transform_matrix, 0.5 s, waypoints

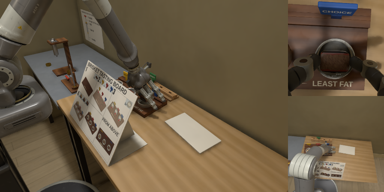R 606 -88 76, 32 -1 -95, 4 -100 3, 46, tips 0 -37 176, 30 106 171, 0 32 178, -30 106 171. Base. Camera 34 -770 651, 54 65 -54, 76 -65 -1
matrix: 0.945 0.040 0.324 0.606 0.048 -0.999 -0.015 -0.088 0.323 0.030 -0.946 0.076; gripper: 0.046; thumb: 0.000 -0.037 0.176; index: 0.030 0.106 0.171; middle: 0.000 0.032 0.178; ring: -0.030 0.106 0.171
base: 0.000 0.000 0.000

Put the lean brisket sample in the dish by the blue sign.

matrix: 0.945 0.040 0.324 0.606 0.048 -0.999 -0.015 -0.087 0.323 0.029 -0.946 0.067; gripper: 0.031; thumb: 0.000 -0.033 0.175; index: 0.030 0.105 0.171; middle: 0.000 0.025 0.177
